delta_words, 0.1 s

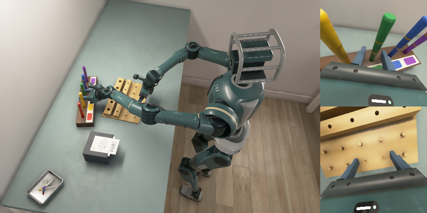R -37 1193 973, -33 94 7, 19 -1 98, 90. L -364 1147 933, -83 48 28, 32 0 95, 44. Base. Camera 1219, 6 80 60, 100 -7 0

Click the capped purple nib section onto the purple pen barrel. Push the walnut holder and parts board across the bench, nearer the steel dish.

R up 2 L right 3 up 1 near 2 B500500500
